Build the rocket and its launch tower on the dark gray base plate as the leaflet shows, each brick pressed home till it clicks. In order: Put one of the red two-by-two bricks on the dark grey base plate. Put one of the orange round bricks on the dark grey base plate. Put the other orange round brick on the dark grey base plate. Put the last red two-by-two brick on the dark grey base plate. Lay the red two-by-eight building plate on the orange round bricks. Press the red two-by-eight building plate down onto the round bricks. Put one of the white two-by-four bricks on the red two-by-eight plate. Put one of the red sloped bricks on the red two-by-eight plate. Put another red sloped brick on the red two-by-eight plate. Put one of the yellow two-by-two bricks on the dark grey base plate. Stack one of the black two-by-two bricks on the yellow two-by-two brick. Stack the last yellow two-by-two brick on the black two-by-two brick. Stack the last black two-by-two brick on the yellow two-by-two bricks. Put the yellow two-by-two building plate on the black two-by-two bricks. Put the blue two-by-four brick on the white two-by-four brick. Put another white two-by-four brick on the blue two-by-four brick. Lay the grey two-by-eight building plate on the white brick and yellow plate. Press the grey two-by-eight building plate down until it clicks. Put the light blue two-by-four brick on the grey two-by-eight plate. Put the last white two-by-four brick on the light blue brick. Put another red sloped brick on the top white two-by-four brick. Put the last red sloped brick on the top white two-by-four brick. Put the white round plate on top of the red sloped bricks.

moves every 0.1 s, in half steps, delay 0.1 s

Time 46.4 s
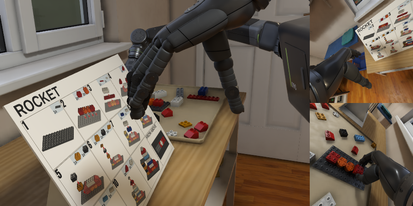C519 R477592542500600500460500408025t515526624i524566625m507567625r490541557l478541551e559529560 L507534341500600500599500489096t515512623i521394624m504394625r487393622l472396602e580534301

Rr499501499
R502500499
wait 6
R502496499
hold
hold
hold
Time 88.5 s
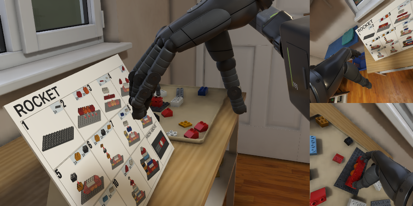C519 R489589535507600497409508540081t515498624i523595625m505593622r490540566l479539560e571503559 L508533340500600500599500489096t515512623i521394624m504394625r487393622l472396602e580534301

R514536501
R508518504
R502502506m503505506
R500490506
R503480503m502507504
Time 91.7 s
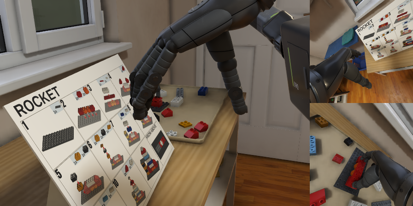C519 R489589535505600498409505540083t515498624i524596625m505596621r490540566l479539560e571504560 L508534340500600500599500489096t515512623i521394624m504394625r487393622l472396602e580534301

R504490505i500498501m504501506
R522478495
R545472483m502503502
R575476468m500501500e552498521
R594488460i500501499m498499498e559506526
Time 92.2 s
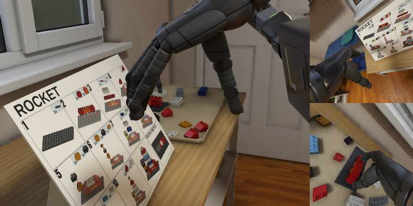C519 R492585535510599496409511540082t515498624i524595626m509596628r490540566l479539560e574502560 L507534341500600500599500489096t515512623i521394624m504394625r487393622l472396602e580534301

R585510465
R560524475m498499498
R532536489
R516538494
R510538497
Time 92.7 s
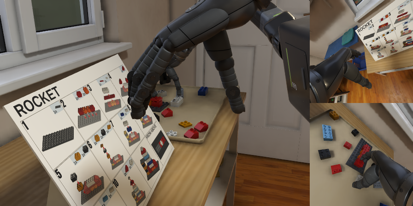C519 R508587528511599495409512540082t515498624i524595625m506595625r490540566l479539560e583504565 L507533341500600500599500489096t515512623i521394624m504394625r487393622l472396602e580534301

R513546497
R516556497i501499501m501500502
R516560500m502500502
R511544501m502499503
R504524505i502497501m503499503
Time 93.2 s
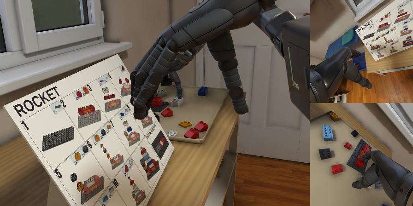C519 R508589527503600498409504540083t515498624i523597625m505596623r490540566l479539560e583506565 L508533340500600500599500489096t515512623i521394624m504394625r487393622l472396602e580534301

R500506506
R494492508m503499503
R479480512i501498501m502500503
R459470519i500499500
R428474532i499501500m500501500
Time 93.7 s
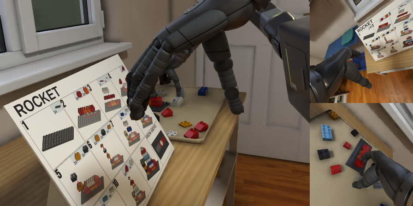C519 R507587528509599496409510540081t515498624i525594626m508594627r490540566l479539560e583504564 L507534341500600500599500489096t515512623i521394624m504394625r487393622l472396602e579534301

R412488538m499500498
R422510535
R446524522m499501499
R476534512
R495536504
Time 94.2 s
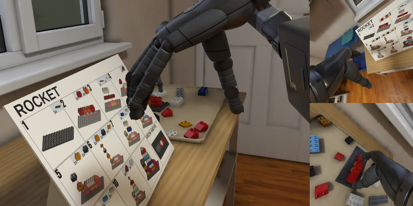C519 R490586535512599495409513540082t515498624i524595626m507595625r490540566l479539560e573502559 L507534341500600500599500489096t515512623i521394624m504394625r487393622l472396602e580534301

R510538499
R514546498i500500499m500503501
R516554497m500504502
R517558499
R513542502m501504505
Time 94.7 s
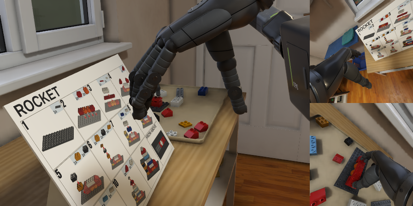C519 R489589535506600497409507540081t515498624i523595625m505593622r490540566l479539560e571503559 L508533340500600500599500489096t515512623i521394624m504394625r487393622l472396602e580534301

R508520506m502504505
R504504507m503504506
R501490507m503506505
R501480504m502507504
R504474502m501508502
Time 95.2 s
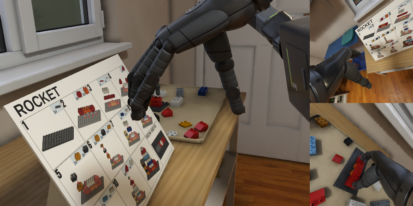C519 R489587536508600497409509540080t515498624i524595625m507592626r490540566l479539560e571503559 L507534341500600500599500489096t515512623i521394624m504394625r487393622l472396602e579534301

R504478499
Rm499498498
Rm499496497
Rm499497498
hold
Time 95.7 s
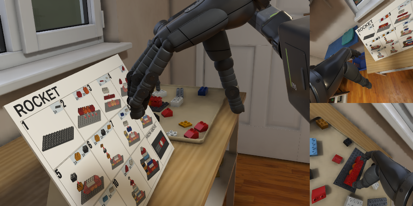C519 R489584536511599495409512540082t515498624i524595625m507596625r490540566l479539560e572501559 L507533341500600500599500489096t515512623i521394624m504394625r487393622l472396602e580534301

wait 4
R501476502
R503452500
R500426500
R503420500
R501424502
